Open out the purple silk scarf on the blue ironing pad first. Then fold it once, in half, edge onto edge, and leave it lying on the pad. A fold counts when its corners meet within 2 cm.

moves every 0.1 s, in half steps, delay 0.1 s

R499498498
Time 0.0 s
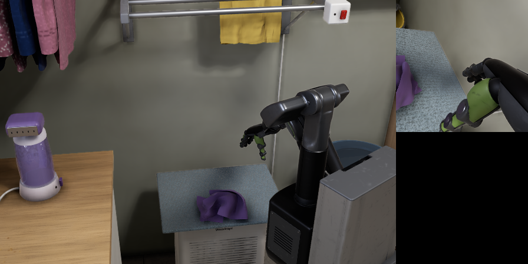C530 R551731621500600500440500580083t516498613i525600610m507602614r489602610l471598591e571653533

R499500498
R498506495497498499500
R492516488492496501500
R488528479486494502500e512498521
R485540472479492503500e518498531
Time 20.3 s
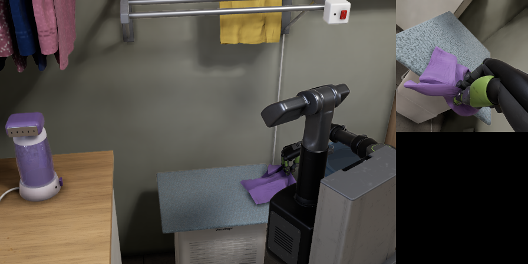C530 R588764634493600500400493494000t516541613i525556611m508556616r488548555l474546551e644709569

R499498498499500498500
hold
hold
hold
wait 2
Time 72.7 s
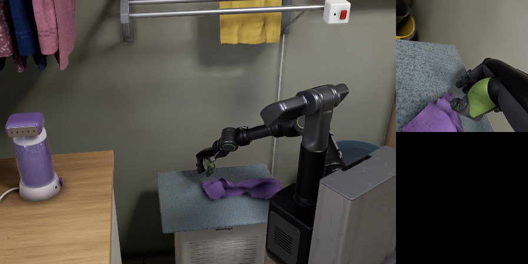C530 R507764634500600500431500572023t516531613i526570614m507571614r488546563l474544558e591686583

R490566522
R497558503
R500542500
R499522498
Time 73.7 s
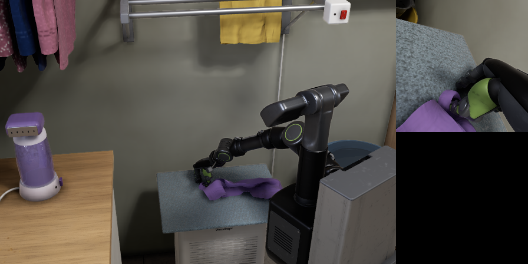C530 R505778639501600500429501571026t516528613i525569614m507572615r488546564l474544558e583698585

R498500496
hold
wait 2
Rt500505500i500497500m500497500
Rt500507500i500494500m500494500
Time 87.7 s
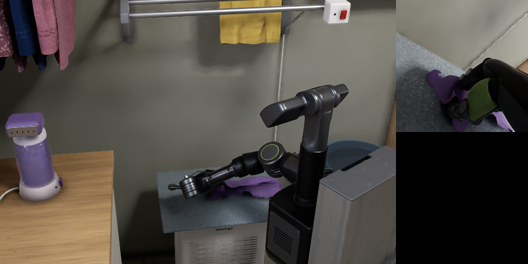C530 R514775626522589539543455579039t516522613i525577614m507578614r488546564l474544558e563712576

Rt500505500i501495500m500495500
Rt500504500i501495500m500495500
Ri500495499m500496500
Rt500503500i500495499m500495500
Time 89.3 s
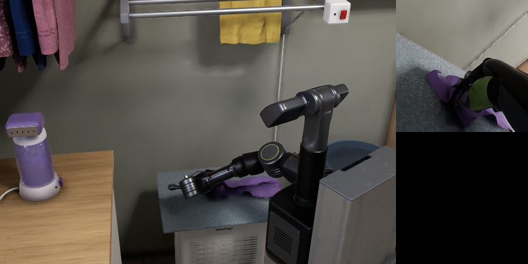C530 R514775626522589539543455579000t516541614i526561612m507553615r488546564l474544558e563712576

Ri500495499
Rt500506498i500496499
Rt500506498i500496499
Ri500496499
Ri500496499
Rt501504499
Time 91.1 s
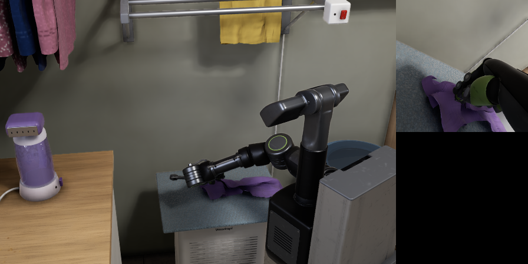C530 R513768626517593533541463584000t516547611i526551610m506549614r488546559l475544554e568707579

R498420510480482509500t504518492i498495498m499496496r500500498l500500498e545458517
R496420511480482509500t503512495i499498499m498498498r500500498l500500498e545464513
R498428510481484506500t503509495i500499499m498499498r500500498l500500498e539474509
R496440506486486504500t503506497i500499499m499499499r500500498e526476504
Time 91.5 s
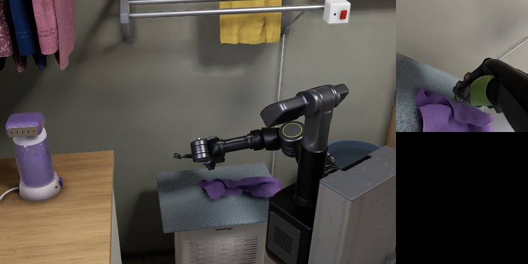C530 R512751628506598519531480593000t516548611i526553610m505551614r488546557l475544551e578698583

R498458505491490504500t502499499i501502500m501502501r500500498
R498480501m501502501r500501500l500501501
Rt501500500i501503501r500501501
Rr500501502l500501503
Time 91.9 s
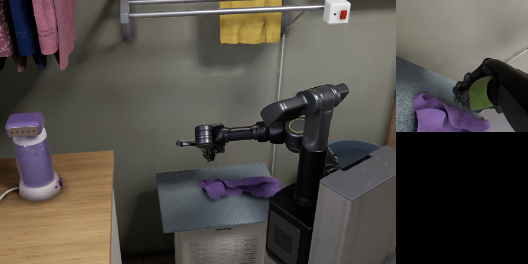C530 R512744629503599513526486596000t516545611i526552610m505553614r488547555l475544551e582694584

Rr500500502
R501500497500498500500l500499501
R502508495499492498500t500493501i502508502m501507502r500500502l500500501
R505518491497484499500t500479503i502520504m500521503r500499504l500500502
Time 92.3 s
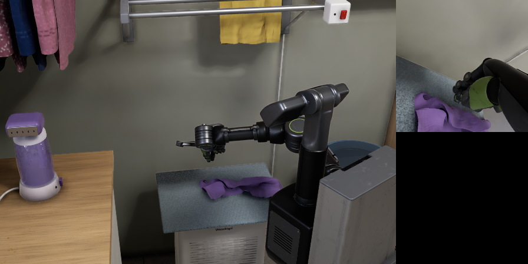C530 R512745629503599513525486596000t516545612i527554611m505553614r488547558l474545553e582694584

R507524490497480499500t500471501i501528503m501527501r500500503l500500503
R506526489498478501500t500476500r500500504l500499504
R506526489498478501500t500486499i498516500m501514498
R506526489498478501500i498507499
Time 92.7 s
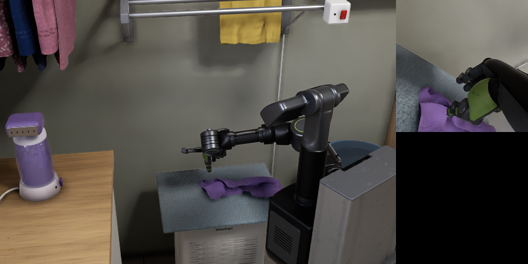C530 R513749627502599512513487598041t517520614i528578614m506578616r488547561l474544556e587695585

R506524489497480499500t500498500
R505524487497480499500
R504524489497478499500t500501501i499502500
R506526489498478501500e528514505
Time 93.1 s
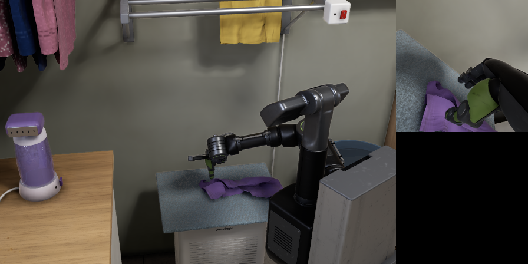C530 R514755625501599511496489599052t516515613i526582614m506585615r488547563l474544558e592696586

R506524489498478501500t500501500e528516505
R506524489498480501500
R504524489497480499500
R504526489497478499500
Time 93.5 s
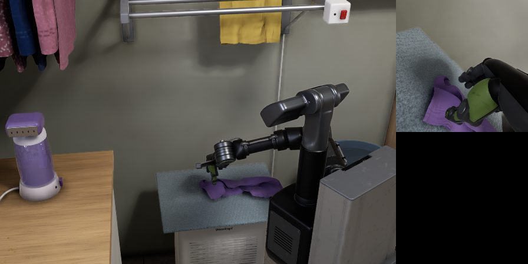C530 R515761623499600509481491598052t517516613i525584613m506585615r488547563l474544558e597699587

R504526489497478499500
R505528491498480501500
R503542492498486501500
R502556495
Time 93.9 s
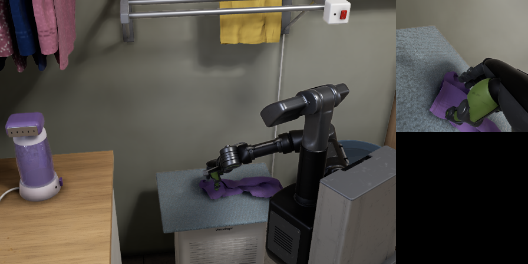C530 R516767622498600507467492594052t516516613i525584613m506585615r488547563l474544558e601700587

R500558496
R499546498
R502526499
R501508497
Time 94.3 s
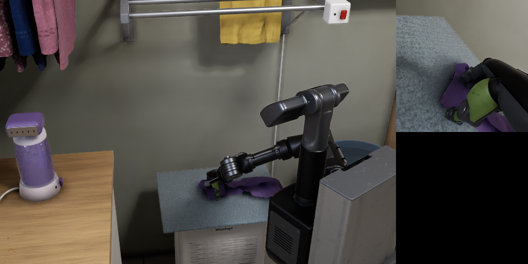C530 R516777621498600507466493594052t516516613i525584613m506585615r488547563l474544558e600704588

hold
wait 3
Rt500503500i500497500m501497499
Rt500505500i500495501m501495500
Rm500495500
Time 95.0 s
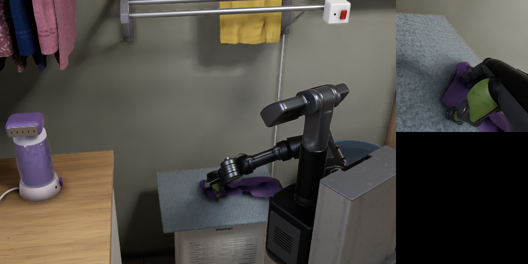C530 R516778621498600507466493594051t516516613i525583614m507584615r488547563l474544558e600704588

Rt500505500i500497500m500495500
Rt500504500i500494500m500494500
Rt500504500i500494500m500495500
Rt500504500i501494500m500495500
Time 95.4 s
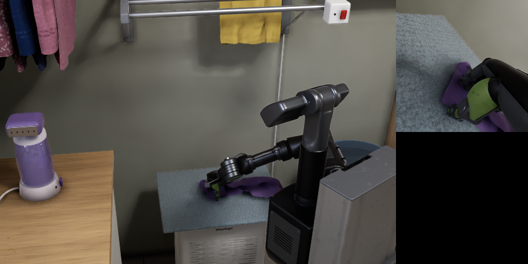C530 R516778621498600507466493594038t517522613i525575614m507577614r488547563l474544558e600704588

Rt500504500i501495500m500494500
Rt500504500i500495500m500494500
Rt500505500i500495500m500494500
Rt500505500i500495499m500494500
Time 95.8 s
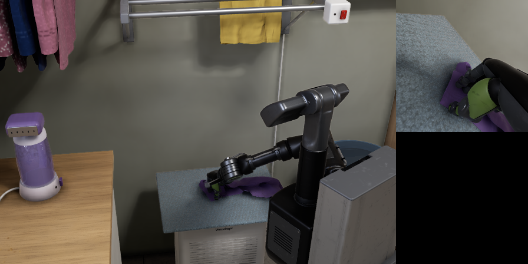C530 R516778621498600507466493594027t517526614i526568614m507570615r488547563l474544558e600704588

Rt500505500i500495499m500494500
Rt500505500m500494500
Rt500505500m500494500
Rt500506500m500494500
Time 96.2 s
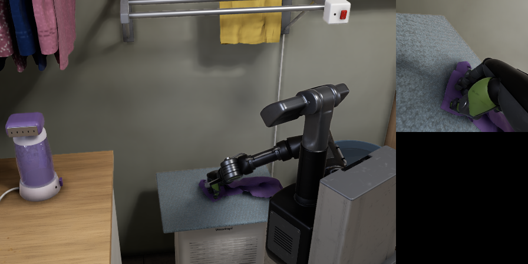C530 R516778621498600507466493594016t517531614i526563613m507564615r488547563l474544558e600704588

Rt500506500i500499500m500494500
Rt500506500m500495500
Rt500506500i500498500
Rt500506499i500496499m500498499
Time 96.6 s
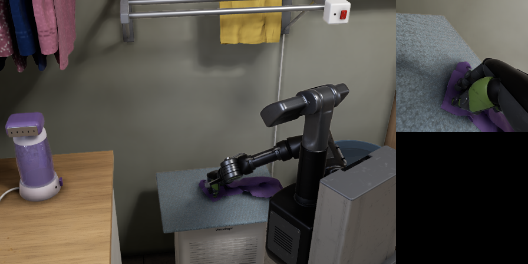C530 R516778621498600507466493594005t517538614i526562613m507557615r488547563l474544558e600704588

Rt500505499i500496499
R499496498t500504499i500496499
R496486502t500502500i500501501m500499500e504504500
R495470504t501511496i499497499m499494498
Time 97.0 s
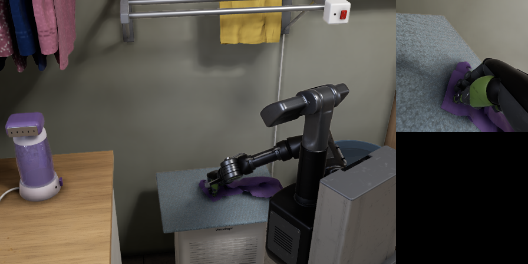C530 R516778621498600507466493594000t517544613i526557611m507555614r488547563l474544558e600704588

R494454507t503525489i498491497m498488494r500500498l500500498
R492444506t504529485i498489496m498486492
R490440507500502500500t503519492i499494498m498491496r500500498l501500498
R489438509497506499500t501510497i499498500m499496498r500500498l501500498
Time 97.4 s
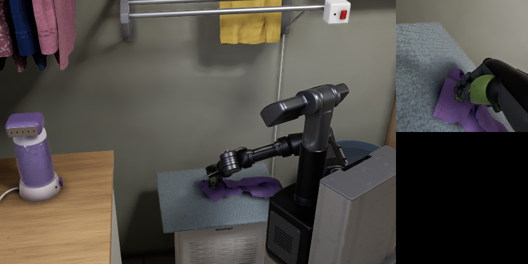C530 R515770622498600507466493594000t517548612i526555611m507553614r488547562l474544556e601702587

R486438508497508499500t501501500i500502501m501500500r500500498
R488438508497510499500t501501499m501501500r500500498l500500498
R490444507500508500500t500498500i501500500m500502501
R490452507500506500500t501503498i500498499m500499499l499501500
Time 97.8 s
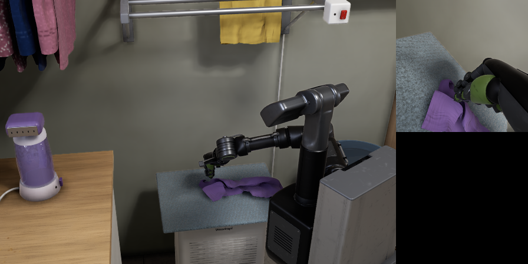C530 R513758624498600505471495595000t517546613i526556611m506554614r488547559l475544554e599697587

R493472503
R497488499
Rm500499500
hold
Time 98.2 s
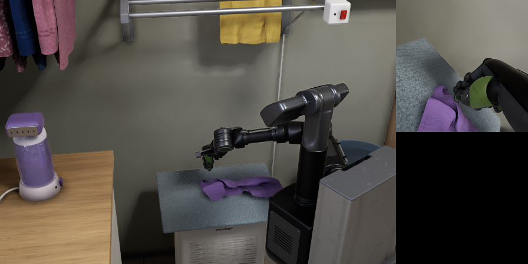C530 R511752625499600505473495596000t517545612i526554610m506554614r488547559l474545554e597695586

Rt500504499
R501504497504504500500t500502500i500502501m500501500r500500501
R505514498509512500500t500494501i501509502m501509501r500500502l500499502e496510502
R510526493515518500500t500484501i501516503m500515501r500500504l500499503e490514502
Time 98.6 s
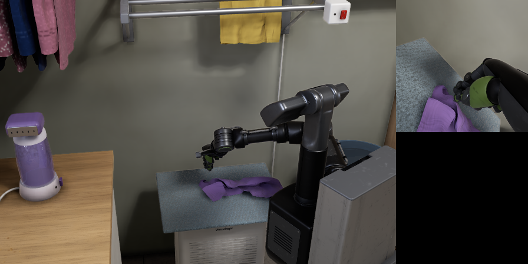C530 R511752625498600505473495596000t516545612i526554610m506554614r488547559l474545554e597695586

R512536492521524502500t500481501i501517503m500517501r500500504l500499504
R514540492525526502500i500514502m500513500
R515542493525528502500l500500501
R515542493525528502500t500498500
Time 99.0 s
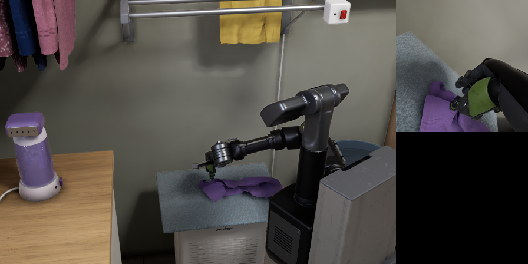C530 R514758625499599517487483598022t517530614i526568614m506569615r488547563l474543558e594698587

R513538494522526501500
R510536493518520501500
R506540495512512501500
R505542496
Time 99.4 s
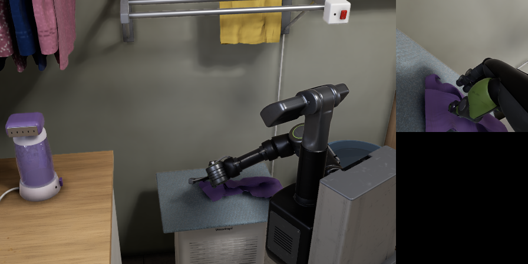C530 R517767624503594534506466594031t516526614i526574614m507574615r488547564l474544558e587702586

R501538497e491524500
R500530500e496520500
R499524498e496518500
R499516498
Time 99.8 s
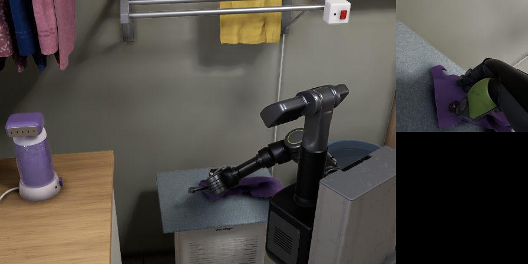C530 R517775624503593535509464593031t516526614i526574614m507574615r488547564l474544558e585706586

hold
hold
R496502486
R490502472
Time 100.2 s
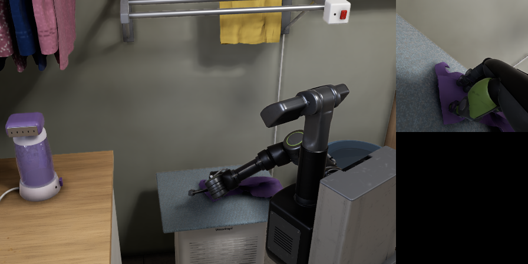C530 R517777624503593536508464593030t516527613i526574614m507574615r488547564l474544558e584707586

R485502461
R484500459t500497500
R484500459t500496500
R484500464t499495501
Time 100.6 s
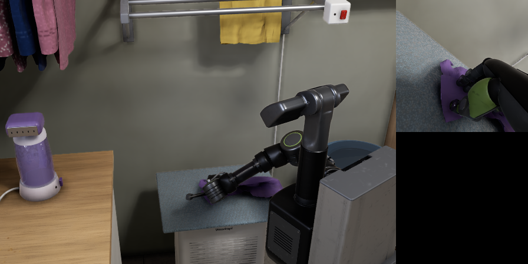C530 R515777618503593536509464593028t517530613i526574614m507574615r488547564l474544558e581708585

R489500474t499495501
Rt499494501
Rt500494501
Rt500493501
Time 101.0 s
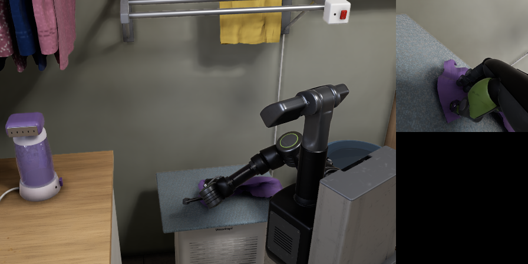C530 R513777613503593536509464593028t516529613i526574614m507574615r488547564l474544558e578708584

hold
Rt500493501
Rt500493501
Rt500492501
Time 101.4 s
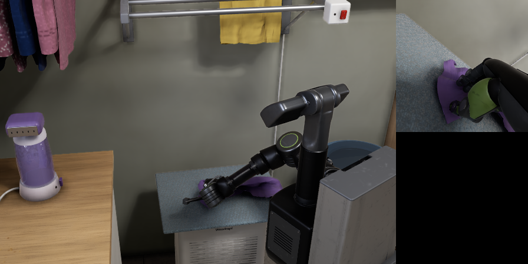C530 R513777613503593536509464593029t516528613i526574614m507574615r488547564l474544558e579708584

hold
hold
Rt500493502
hold
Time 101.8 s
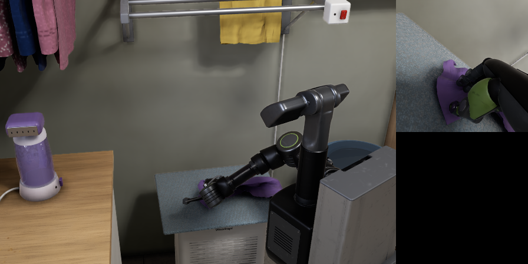C530 R513777613503593536509464593030t516527613i526574614m507574615r488547564l474544558e579708584

Rt500493502
Rt500492501
hold
hold
hold
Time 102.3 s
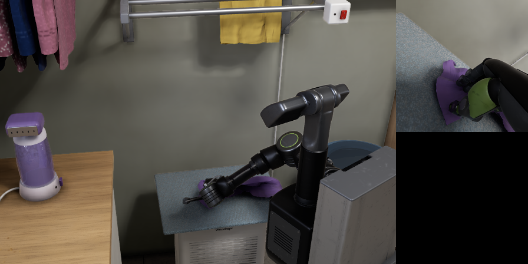C530 R513777613503593536509464593030t516527614i526574614m507574615r488547564l474544558e579708584

hold
hold
Rt501492501
hold
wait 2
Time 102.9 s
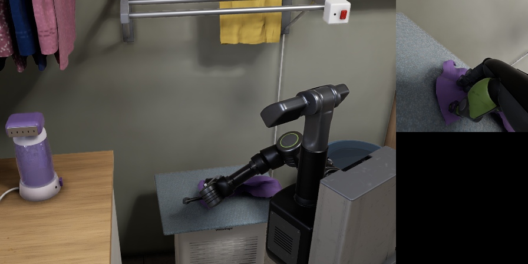C530 R513777613503593536509464593031t516527614i526574614m507574615r488547564l474544558e579708584

hold
hold
hold
hold
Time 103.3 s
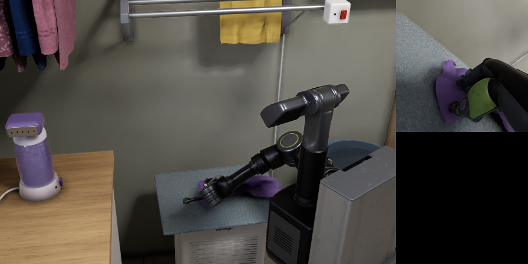C530 R513777613503593536509464593031t516527614i526574614m507574615r488547564l474544558e579708584

Rt500492500
hold
hold
hold
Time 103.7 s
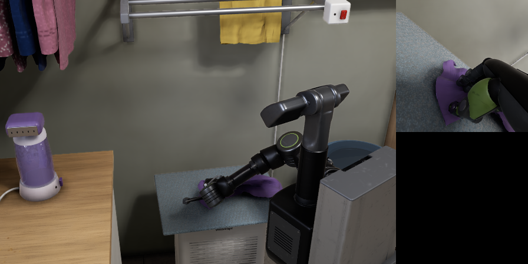C530 R513777613503593535509464593031t516526613i526574614m507574615r488547564l474544558e579708584

Rt500494501i500499500m500498499
Rt500503500i499497500m500496499r500500499
Rt501509498i499495499m500494498r500500498l500500498
Rt501513497i499493499m500493498l501500498
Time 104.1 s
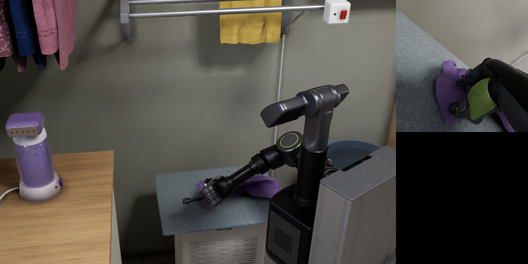C530 R513777613503593535509464593031t516526613i526573614m507573614r488547564l474544558e579708584

Rt500498501i500503500m500503501r500500501l500500501
Rm500507502
Ri500504500m500509502
Rm500504500
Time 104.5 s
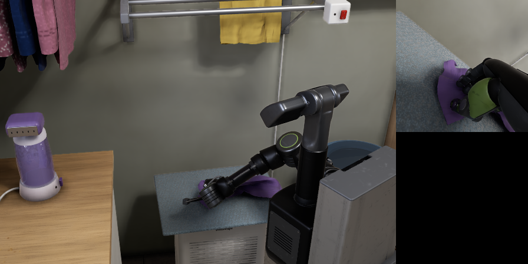C530 R513777613503593536508464593025t516530612i525573614m507571614r488547563l474543558e578708584

Rt500495501m500501500
Ri500500501m500499500
Rt499494501
Rm500499500
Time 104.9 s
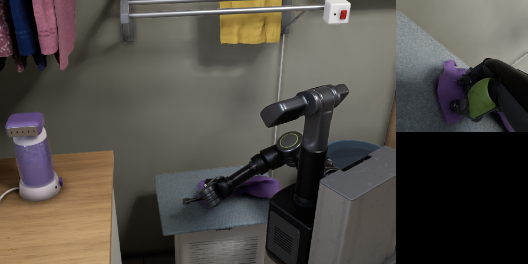C530 R513777613503593536508464593029t517530613i525574614m507575614r488547564l474544558e579708584

Rt499493501i500499500
hold
Rt499492501
hold
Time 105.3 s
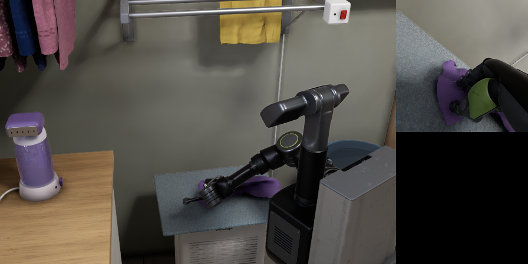C530 R513777613503593536509464593029t516529613i525573614m507574615r488547564l474544558e579708584

hold
Rt500493502
Rt500493502
Rt500492502
Rt500492501
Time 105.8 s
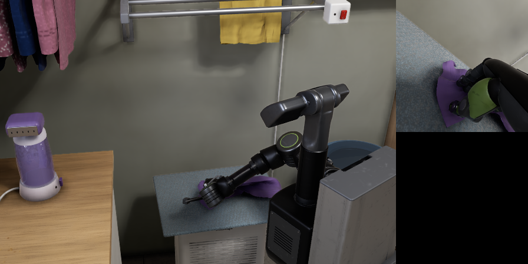C530 R513777613503593536509464593030t516528614i525573614m507574615r488547564l474544558e579708584

R498504496
R494504481502498499500
R491502465t500492501
R486498454t500491501
R487492456e475486489
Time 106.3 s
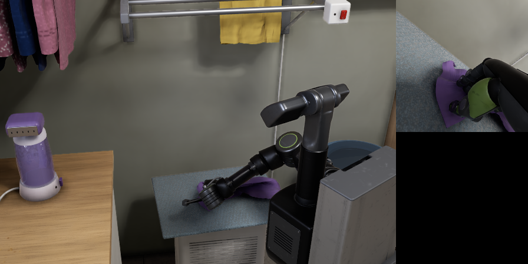C530 R512777610503593536508464593030t516527613i525573614m507574615r488547564l474544558e577708584

R490468467
R500444480
R525438478500498500500t500503499
R547446463497496499500t500506499e538448507
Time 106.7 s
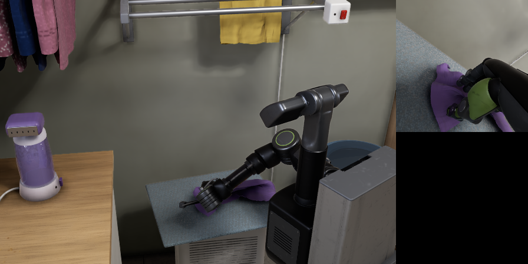C530 R510773604503593536507464593037t516520614i525573614m507574615r488547564l474544558e575703583

R564456452497496499500t500506499e544444504
R567464448497498499500e539442498
R561474455497498499500e533454496
R544482467e526474499
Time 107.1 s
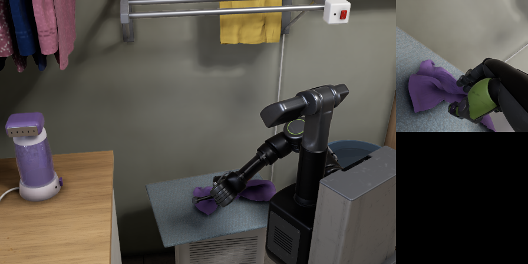C530 R521762595502594535505465594032t516525613i525573614m507574615r488547564l474544558e583693583

R524490480t500501500
R509496491
hold
hold
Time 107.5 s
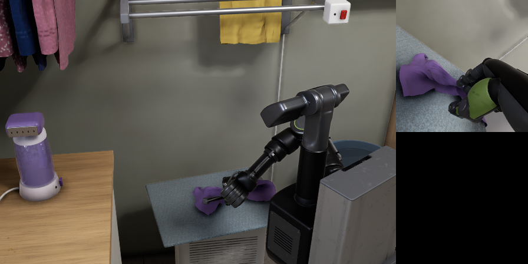C530 R528760591502594534504466594031t516526613i525573614m507574615r488547564l474544558e587689583

hold
hold
hold
hold
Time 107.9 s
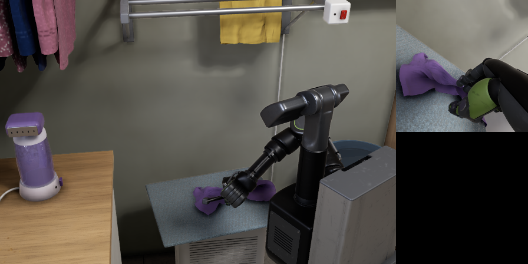C530 R528760591502594534504466594031t516526613i525573614m507574615r488547564l474544558e587689583

hold
hold
hold
hold
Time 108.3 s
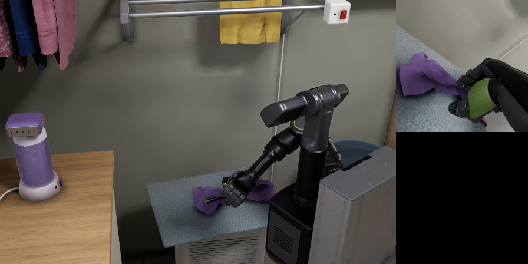C530 R528760591502594534504466594031t516526613i525573614m507574615r488547564l474544558e587689583

R496500495500498500500
R482502475498494501500
R465508452496492500500e450488481
R450512428496488500500
R439514413494486501500
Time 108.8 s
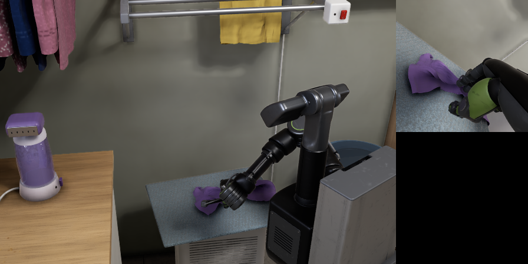C530 R525760588501594533502467594031t516526613i525573614m507574615r488547564l474544558e582689582

R436518406491486500500
R433518405491484500500e418508454
R434520407493484499500e426506452
R434522411492484501500
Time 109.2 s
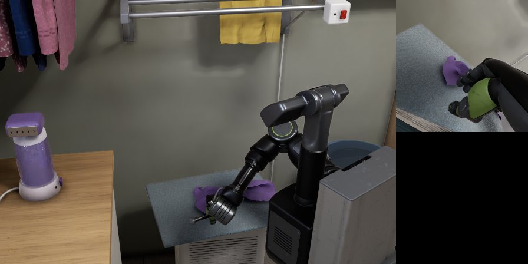C530 R513764570499596529493471596031t516526613i525573614m507574615r488547564l474544558e566690575

R434540427491484500500
R438558445491486500500
R449564464494488501500
R463558481496490500500e476552485
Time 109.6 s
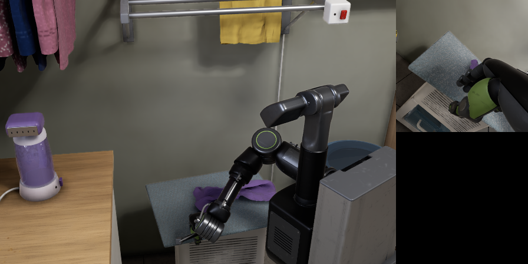C530 R498772552496597523482477596031t516526613i525573614m507574615r488547564l474544558e553695565

R479548498e490544498
R492540512e496534502
R497526523501502502500
R499510531
